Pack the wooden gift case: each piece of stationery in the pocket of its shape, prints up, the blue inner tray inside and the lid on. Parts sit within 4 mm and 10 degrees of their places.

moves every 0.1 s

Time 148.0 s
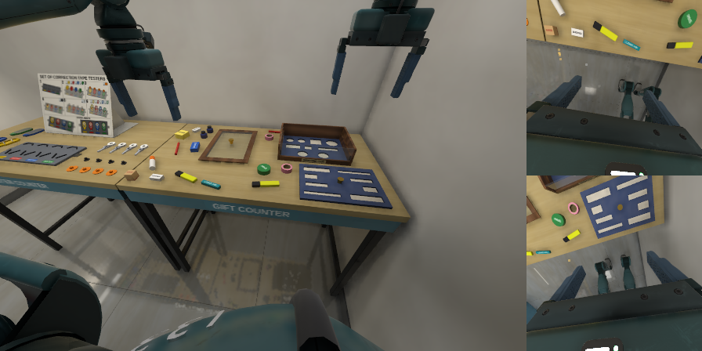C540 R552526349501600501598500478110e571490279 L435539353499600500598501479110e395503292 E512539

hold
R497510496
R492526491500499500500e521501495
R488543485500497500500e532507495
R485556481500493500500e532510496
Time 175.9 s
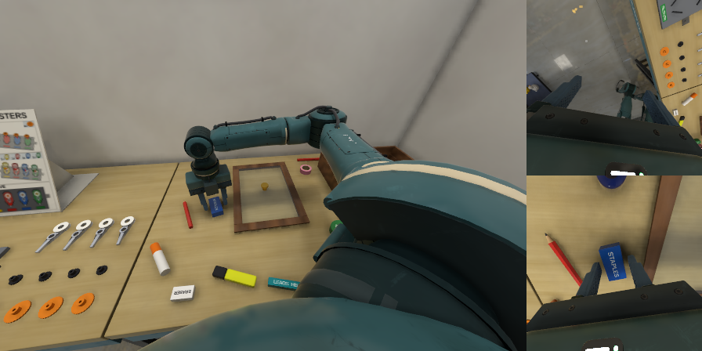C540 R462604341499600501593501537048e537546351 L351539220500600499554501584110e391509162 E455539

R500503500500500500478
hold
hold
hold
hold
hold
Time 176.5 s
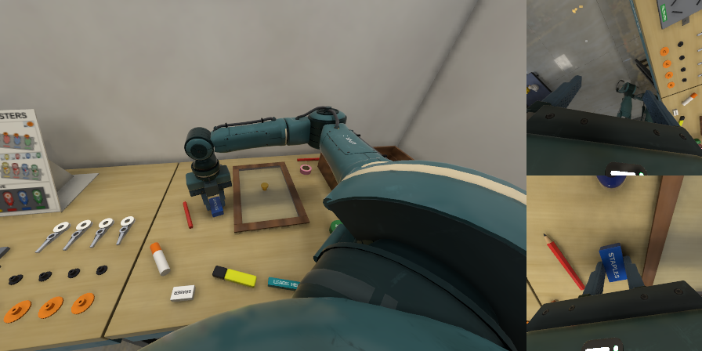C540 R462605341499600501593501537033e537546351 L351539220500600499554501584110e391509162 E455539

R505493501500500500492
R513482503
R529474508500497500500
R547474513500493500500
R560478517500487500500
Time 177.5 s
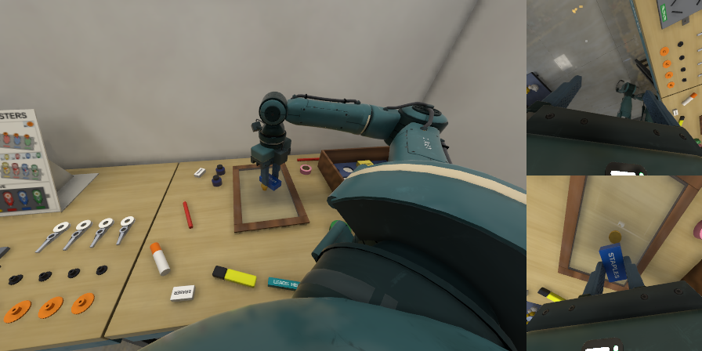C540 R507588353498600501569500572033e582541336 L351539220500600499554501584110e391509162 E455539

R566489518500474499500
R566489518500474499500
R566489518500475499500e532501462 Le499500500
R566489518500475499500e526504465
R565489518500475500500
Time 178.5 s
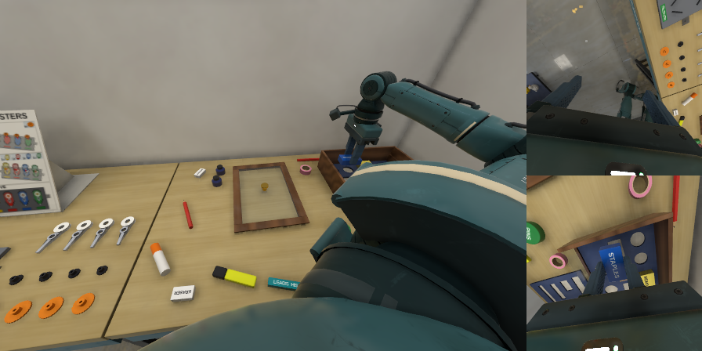C540 R571583371499600501494499600033e607541305 L351539220500600499554501584110e391509162 E455539

R510548504500495500500e503502493
R503540501501498500500e501502496
R500523500
R500509500
R500502500
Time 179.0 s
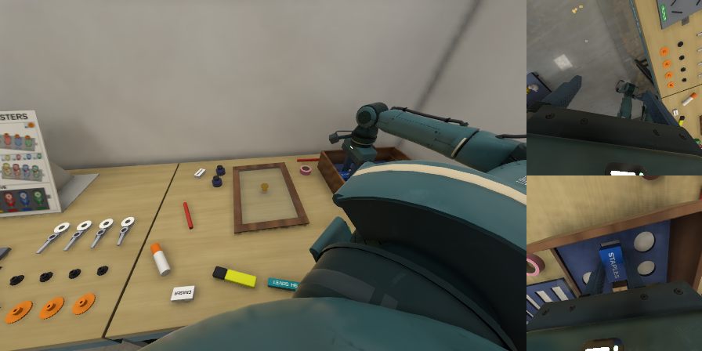C540 R574599372500600502490498599033e608543303 L351539220500600499554501584110e391510162 E455539

hold
hold
R499502500
R499504500
R499505500
R499505500
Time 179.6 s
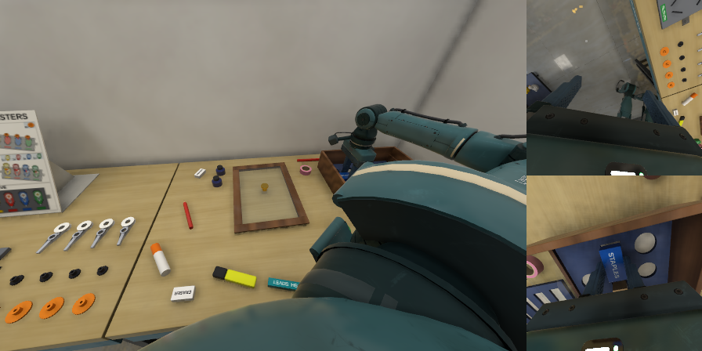C540 R574601372500600502490498599033e608543303 L351540220500600499554501584110e391510162 E455539

R500506500
R500508500
hold
hold
R500500500
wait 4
R501500500
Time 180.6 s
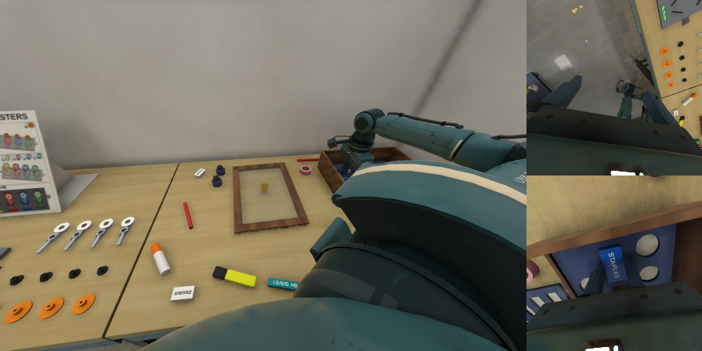C540 R574604372499600502490498599033e608543304 L351540220500600499554501584110e391510162 E455539

hold
hold
hold
R500500500500499500510
R500500500500499500506
hold
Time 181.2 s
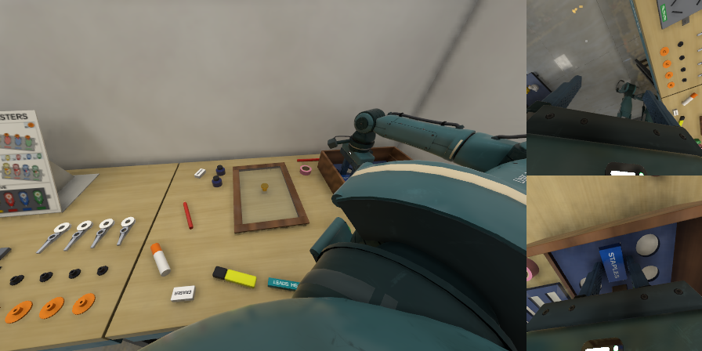C540 R574604372499600502489498599043e608543304 L351540220500600499554501584110e391510162 E455539

hold
R499491500
R498474500
R490458501
R477449503
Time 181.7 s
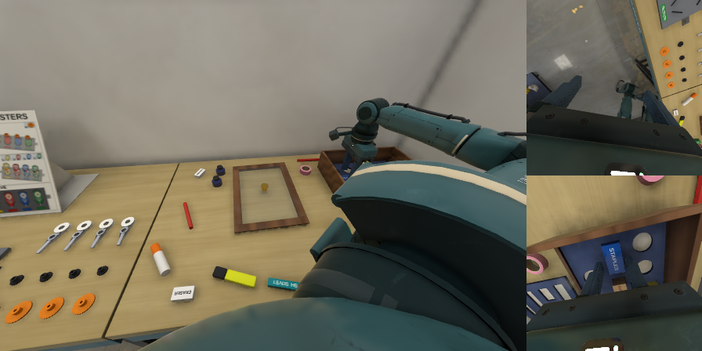C540 R572594372499600502489498599039e608542304 L351539220500600499554501584110e391510162 E455539

R458458506e487501526
R442478508
R431493510499500500511
R428501509
R429503509
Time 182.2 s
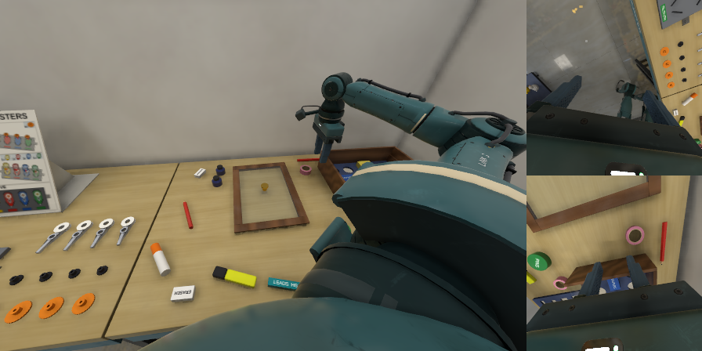C540 R543583376500600501489499599048e596540323 L351539220500600499554501584110e391509162 E455539

R428504509
R429504510
R429503510
R430503509e446497531 Le500500500
R429504509
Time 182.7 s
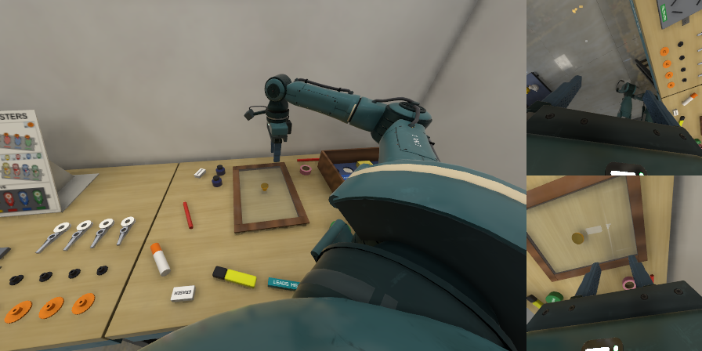C540 R505584380499600500489500599050e571540343 L351539220500600499554501584110e391509162 E455539

R429504510
R430506510
R432508510
R433510509
R443513508e441502501
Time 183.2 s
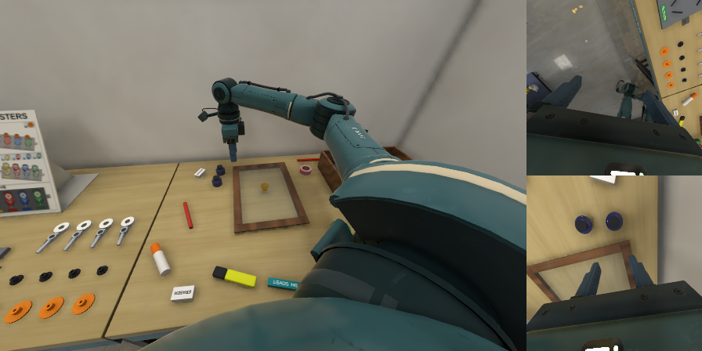C540 R468588385499600500489500599050e536540351 L351539220500600499554501584110e391509162 E455539

R459516506e458502497
R478513504
R492507503
hold
hold
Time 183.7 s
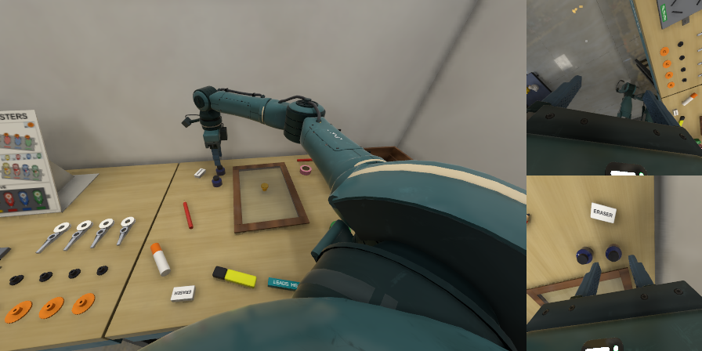C540 R457593386499600500489500599050e523541350 L351539220500600499554501584110e391509162 E455539

hold
hold
R500510499
R500521499
R501529499
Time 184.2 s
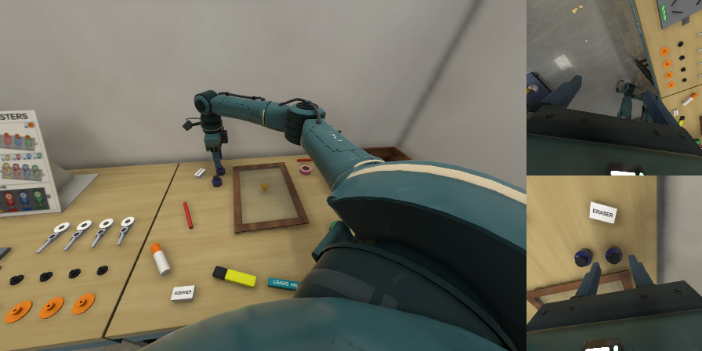C540 R457597386499600500489499599050e524543350 L351539220500600499554501584110e391509162 E455539

R501528500
R501520500
R499508500501500500478
R499502500
R500500500500500500500
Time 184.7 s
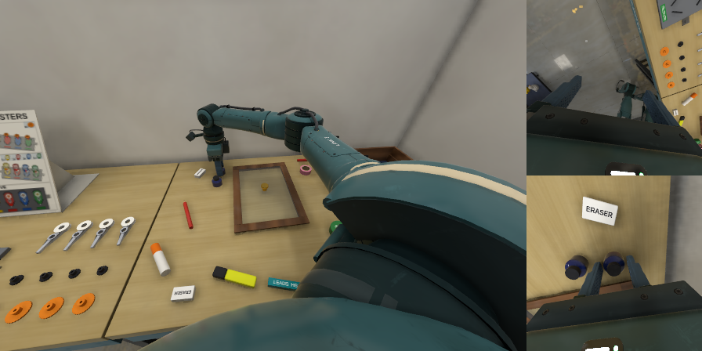C540 R457605386499600501489499599039e524547349 L351539220500600499554501584110e391509162 E455539

hold
hold
R500500500
R501498500500500500494
R509488500
R520476500
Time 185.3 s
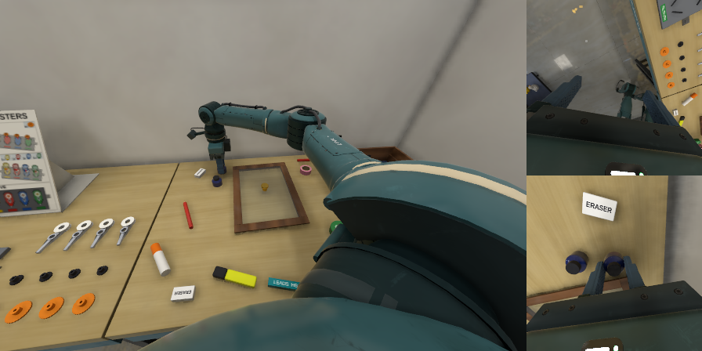C540 R459602386499600501489499599034e525546350 L351539220500600499554501584110e391509162 E455539

R540471500
R556474500e555487502
R565478501
R567481500
R568483500
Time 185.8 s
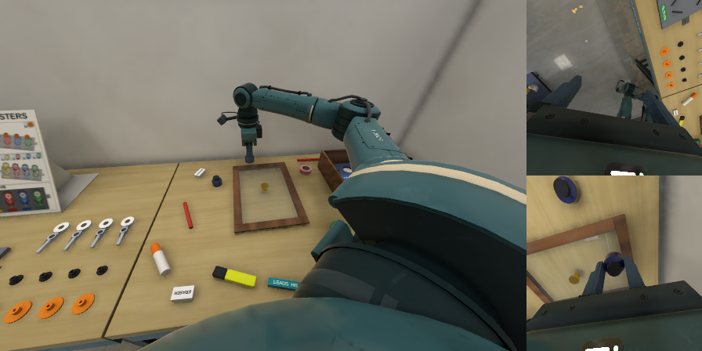C540 R489590386499600502489498599034e553541349 L351539220500600499554501584110e391509162 E455539

R569484500
R569486501
R568486501
R568486500
R568487500
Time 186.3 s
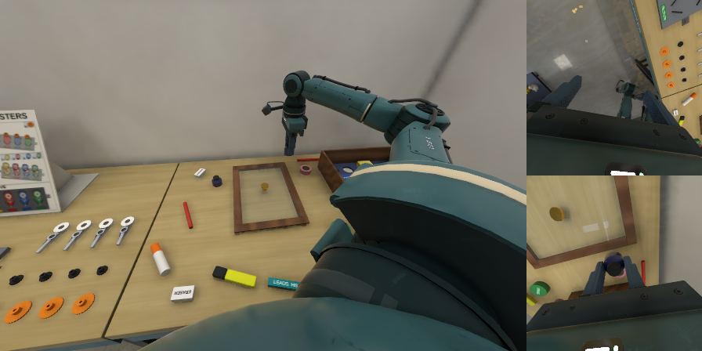C540 R526582387499600502489498599034e579540338 L351539220500600499554501584110e391509162 E455539

R568488500
R568489500
R568493500
R569498501
R568508501500501499500e521504475 Le500500500
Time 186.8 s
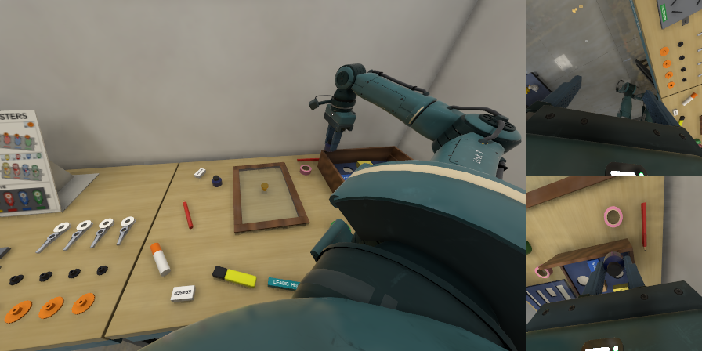C540 R562579387499600501489499599034e596540323 L351539220500600499554501584110e391509162 E455539

R564518500e518504477
R552533500e514503480
R537543500e509502486 Le500500500
R521540501
R508529501
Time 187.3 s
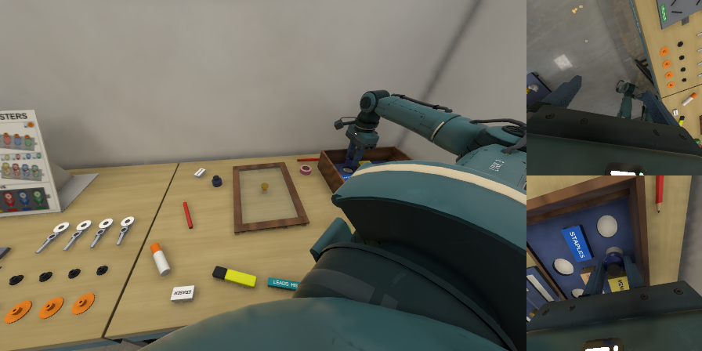C540 R582595388500600501490499599034e602542314 L351539220500600499554501584110e391509162 E455539

R502516500
hold
hold
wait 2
R499503500500500501500
R499507500
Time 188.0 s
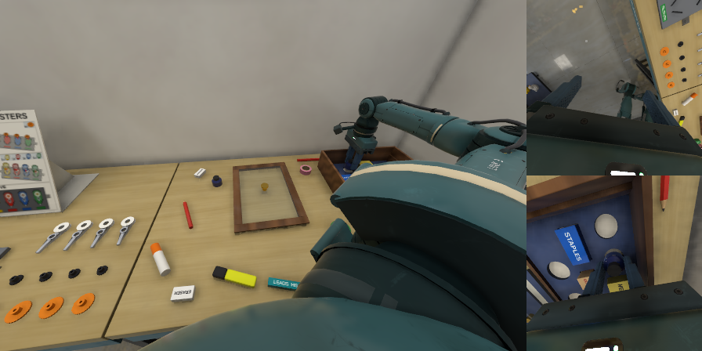C540 R582600388499600501490499599034e602541314 L351539220500600499554501584110e391509162 E455539

R500510500
R500510500
R500506500
hold
R500500500
hold
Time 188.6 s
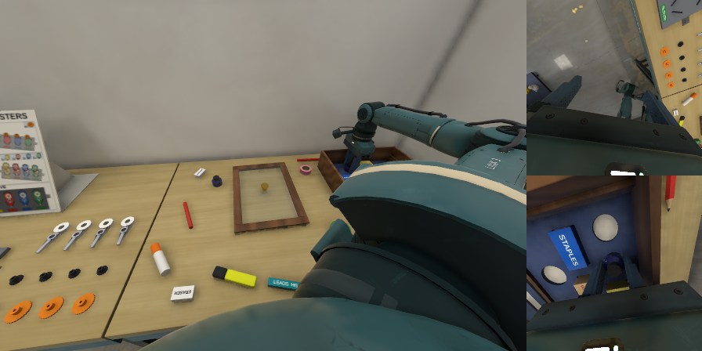C540 R582604388499600501490499599034e602541314 L351539220500600499554501584110e391509162 E455539

R500500500500500500510
R500500500500500500507
hold
hold
R500498500
R499485500
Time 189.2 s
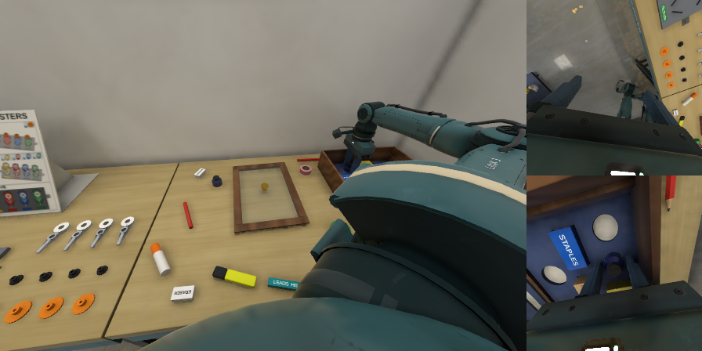C540 R582603388499600501490499599041e602541314 L351539220500600499554501584110e391509162 E455539

R498469500
R490456501
R478451501500500500517
R459462501
R444478501
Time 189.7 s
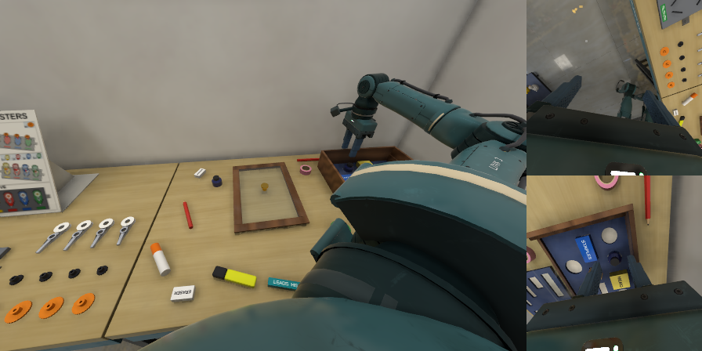C540 R573583388499600502490498599051e600540317 L351539220500600499554501584110e391509162 E455539

R436494502
R437505502
R445521501
R457535501
R474537501
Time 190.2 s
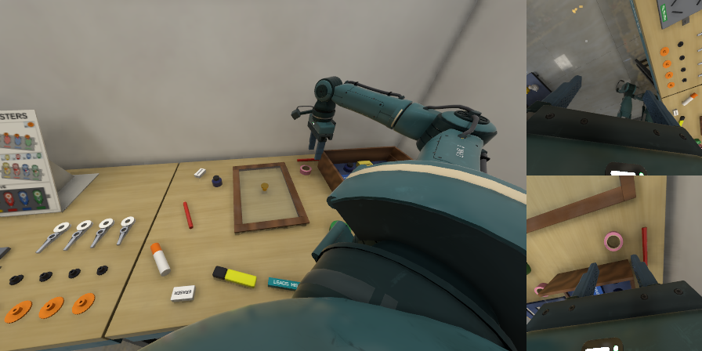C540 R544589389499600501490498599058e591540329 L351539220500600499554501584110e391509162 E455539

R489529500
R498516500
hold
hold
hold
hold
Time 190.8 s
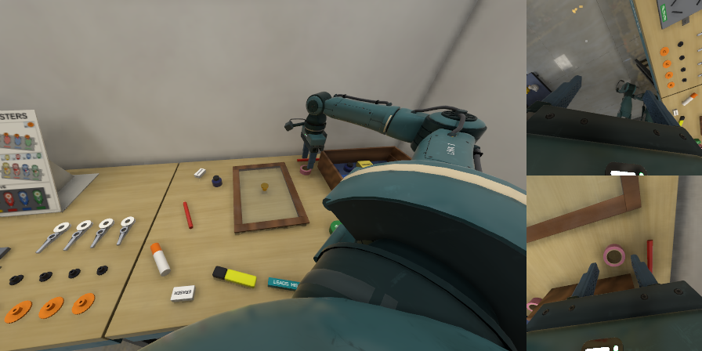C540 R541597389499600501490498599058e590541330 L351539220500600499554501584110e391509162 E455539

R500509500
R501519501
R501520500
R500515500
R500509500
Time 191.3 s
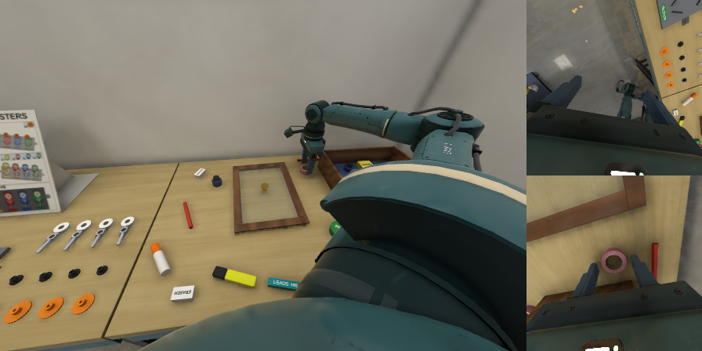C540 R541604389499600501490499599058e589541330 L351539220500600499554501584110e391509162 E455539

R500505500500500499479
hold
hold
hold
hold
hold
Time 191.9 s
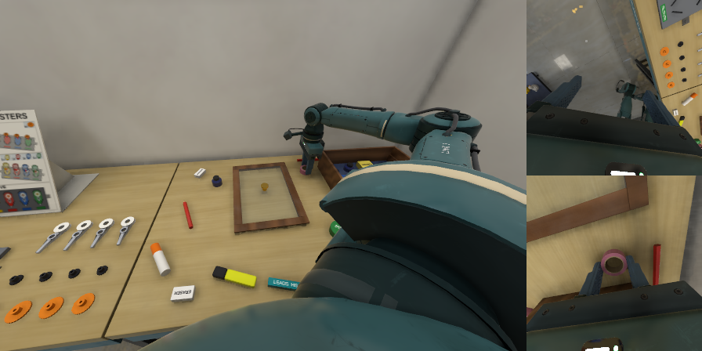C540 R541605389500600501490499599042e589541330 L351539220500600499554501584110e391509162 E455539

R500497500500500500494
R501483500
R502467499500502501500
R507451495500511500500
R515444489500521500500
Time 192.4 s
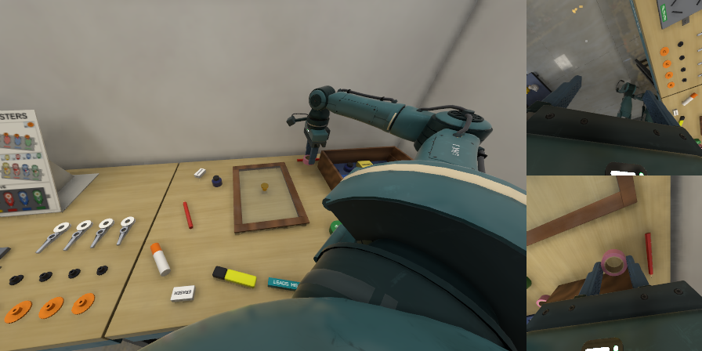C540 R543590387499600502500498600042e591540329 L351539220500600499554501584110e391509162 E455539

R529450480500528500500e519502480 Le500500500
R542465471499533500500
R551488465499535500500
R555506462499535500500
R554518463499534500500e529507445
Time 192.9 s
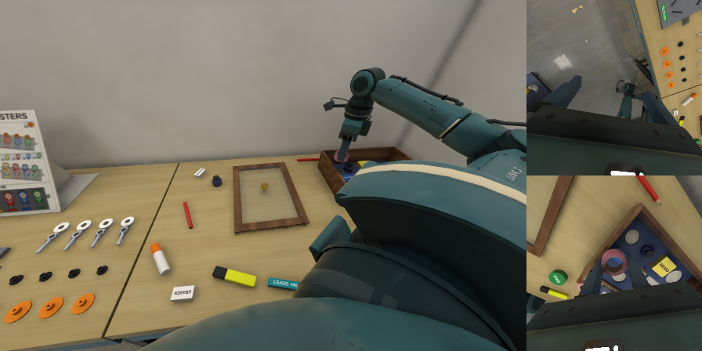C540 R567580371499600502556499583042e604542310 L351539220500600499554501584110e391509162 E455539

R552525465499533500500e523509446
R546533469499526500500e517507451
R538537473500517500500e511506458
R525534483500509500500
R511526492500503500500
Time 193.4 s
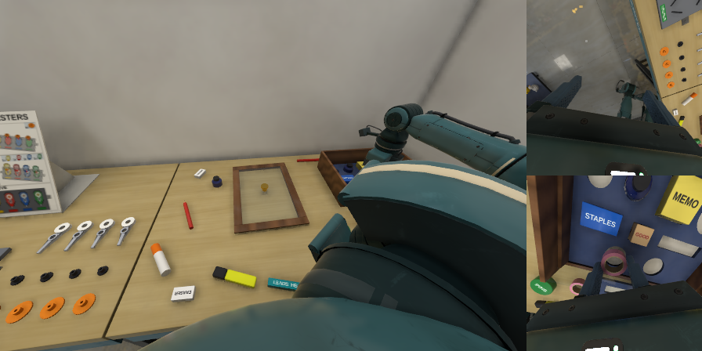C540 R586598359499600502581500558042e612546287 L351540220500600499554501584110e391510162 E455539

R503515498
hold
R500500500
R500500500
R500501500
R500504500
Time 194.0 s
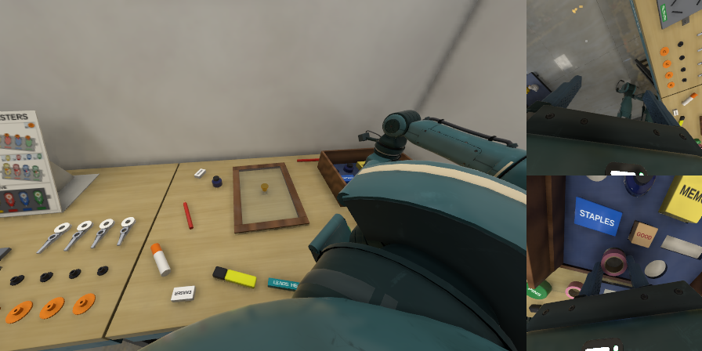C540 R586600358500600501581499559042e613546286 L351540220500600499554501584110e391510162 E455539

R501507500
R501510500
R500510500
R500506500
R500502500
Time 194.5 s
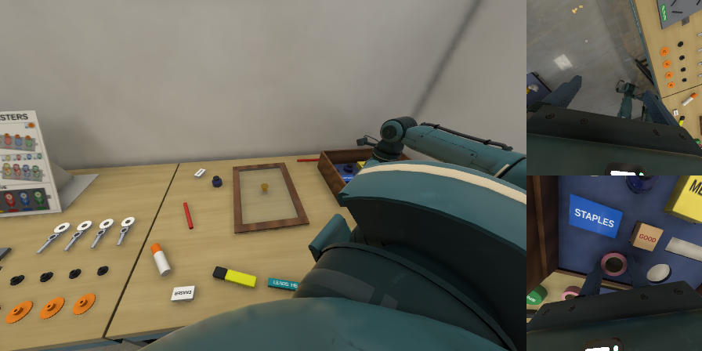C540 R586604358500600501581499559042e613546286 L351540220500600499554501584110e391510162 E455539

hold
hold
R500501500500500500510
R500501500500500500507
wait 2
R499491500
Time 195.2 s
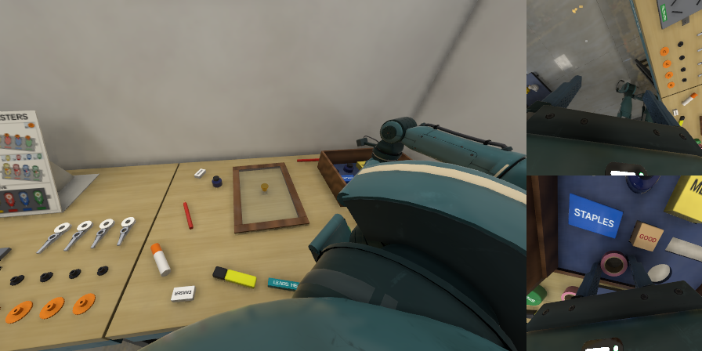C540 R586604358500600501581499559049e613546286 L351540220500600499554501584110e391510162 E455539

R497475500e500499501
R487461501e499498507
R471454503500499500500e497496517
R455458505500497500500e494487528
R443470506500496500500e491484537
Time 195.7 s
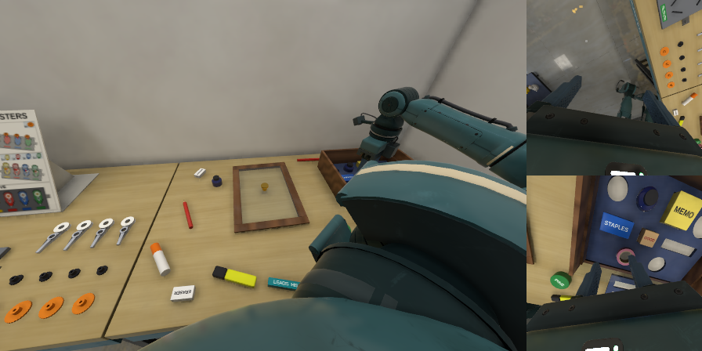C540 R576585359500600502580499560049e611543293 L351539220500600499554501584110e391509162 E455539

R435484507500496500500
R432494507500495500500
R431499507500495501500
R431504507499495501500
R431506507500495501500
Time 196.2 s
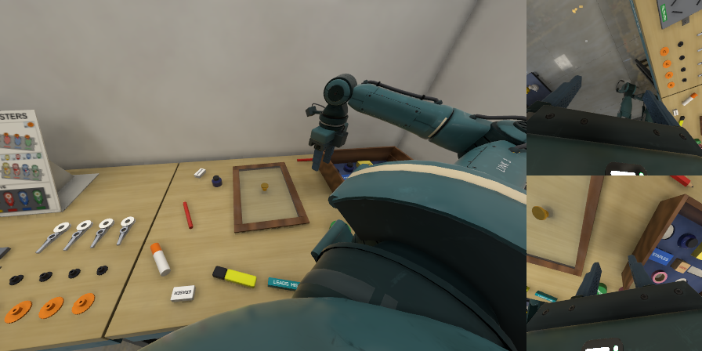C540 R540581362499600501575499567049e600540317 L351539220500600499554501584110e391509162 E455539

R432508507500495500500
R432508507500495500500
R433508507500495501500
R432508507500495501500e447502536
R432509507500495501500e443501532
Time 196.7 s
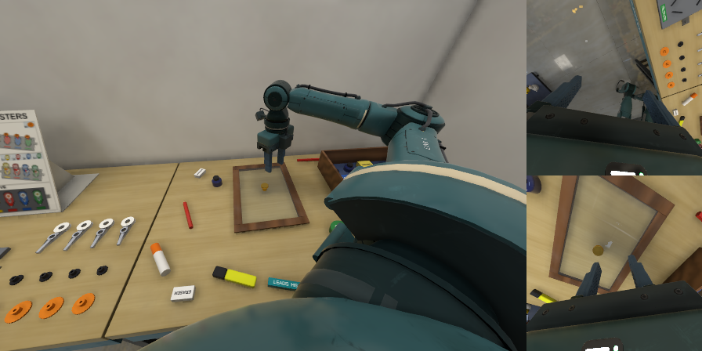C540 R504586366499600501568500573049e575541340 L351540220500600499554501584110e391510162 E455539

R432509507501496500500e441501527
R433509507501496500500
R433508507501496501500
R435509507
R444509506500499501500
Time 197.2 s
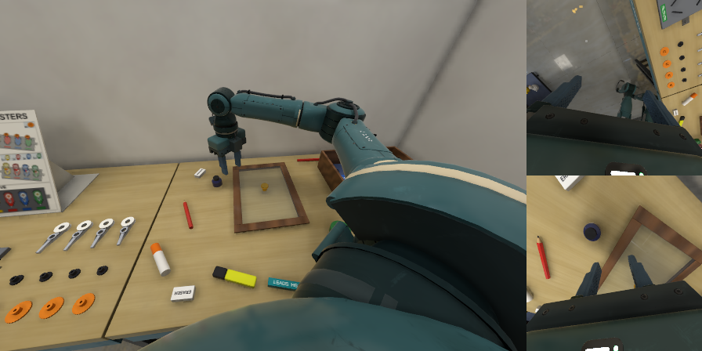C540 R468590369499600501563500577049e542543350 L351539220500600499554501584110e391509162 E455539

R459508505
R476506504
R490503502
R498501501
hold
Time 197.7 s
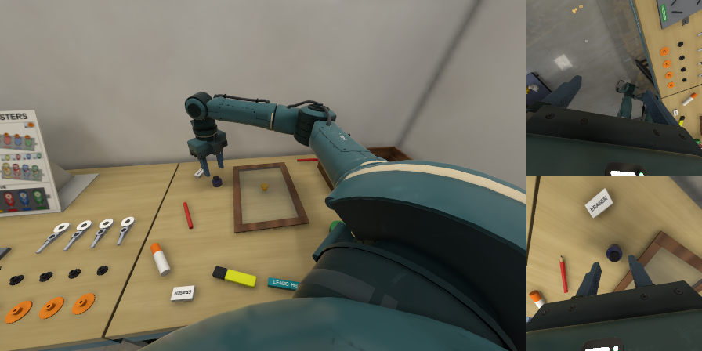C540 R456593370499600500563501578049e530544350 L351539220500600499554501584110e391509162 E455539

hold
hold
R501510500
R501521499
R501529499e500508500
R500529500
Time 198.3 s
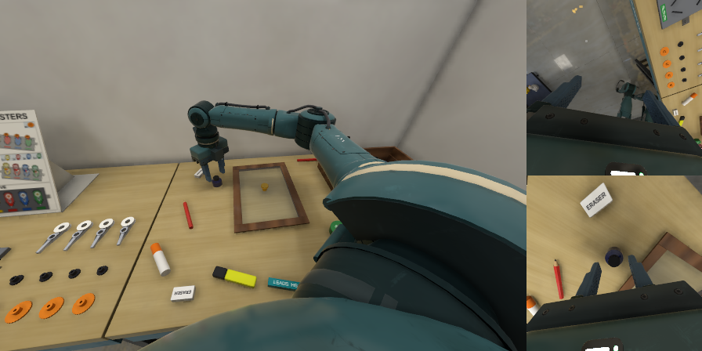C540 R457600370499600500563501578049e531546350 L351539220500600499554501584110e391509162 E455539

R500519500
R500508500500500500479
hold
hold
R500500500
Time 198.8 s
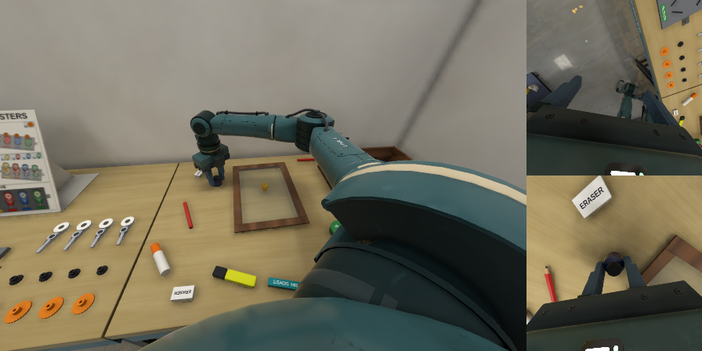C540 R456605370499600500563501578034e530548350 L351539220500600499554501584110e391509162 E455539

hold
hold
R502498500
R509488501
R519477503
R537474506500499500500
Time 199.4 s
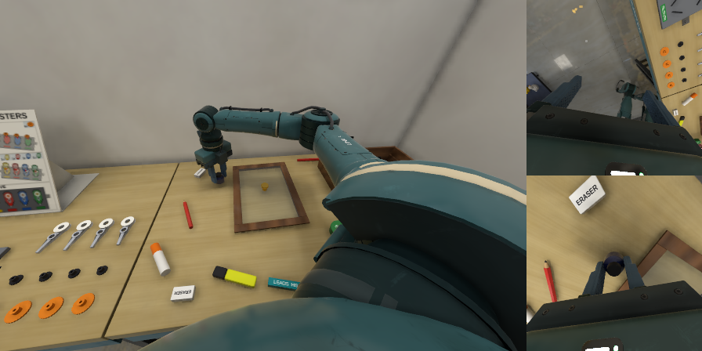C540 R460600370498600501563501578034e535546350 L351539220500600499554501584110e391509162 E455539

R554477508500498500500
R564480509500497500500
R565483508500496499500
R565485509500495499500
R565487509500495499500
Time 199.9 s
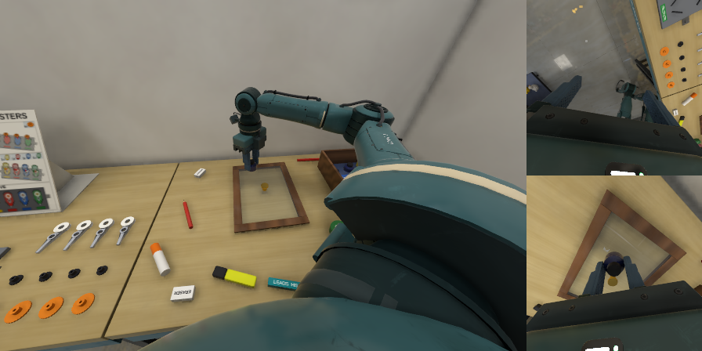C540 R492590375498600502558499581034e563543346 L351539220500600499554501584110e391509162 E455539

R567488509499495500500
R566489509499495500500
R565489509500495499500
R566488509500495499500
R567488509500495499500
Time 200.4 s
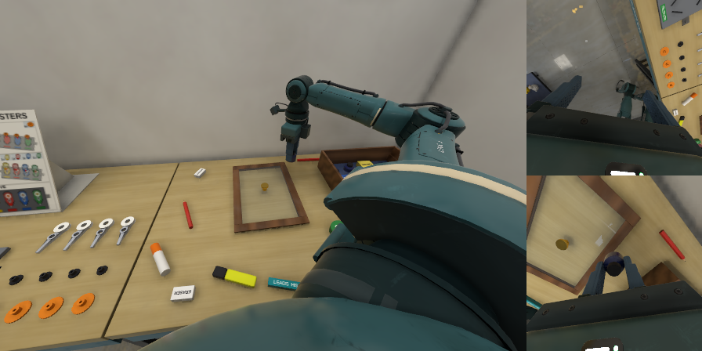C540 R527584380499600501550499586034e586540333 L351539220500600499554501584110e391509162 E455539

R566489510500495500500
R565489509500495500500
R564491509500495499500e520501478
R556498508500496499500e516503483
R544510506500497499500
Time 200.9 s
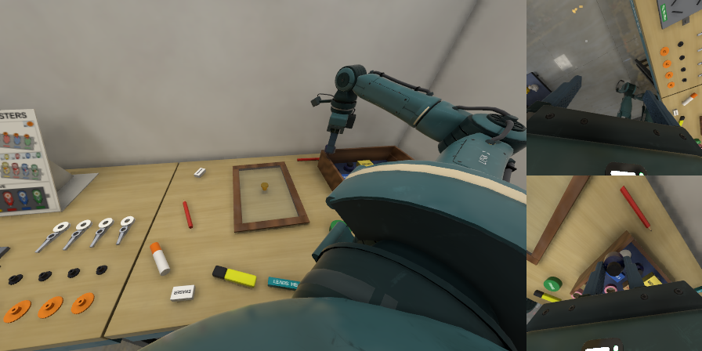C540 R560580385499600501543500590034e598540320 L351539220500600499554501584110e391509162 E455539

R528530504
R515547502
R506543502
R502530501
R500515500
